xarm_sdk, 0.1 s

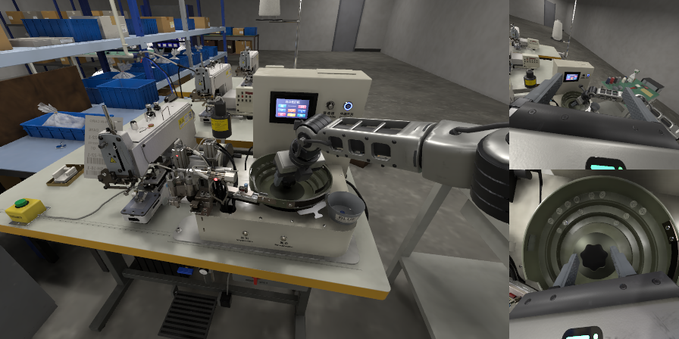R 647 1 887, 42 20 -88, 43 -90 0, 58. L 330 208 1326, 81 -58 -7, -57 -81 10, 110. Camera 127 14 1262, 82 13 -56, 16 -99 0
right.set_servo_cartesian([646.7, 1.1, 887.2, 180.0, -27.8, 25.5])
right.set_gripper_position(445)
left.set_servo_cartesian([330.4, 207.6, 1325.8, 125.4, -82.8, 19.1])
left.set_gripper_position(850)

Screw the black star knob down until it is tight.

right.set_servo_cartesian([646.6, 0.4, 887.2, 180.0, -27.8, 45.5])
left.set_servo_cartesian([330.5, 207.8, 1325.8, 125.4, -82.7, 19.2])
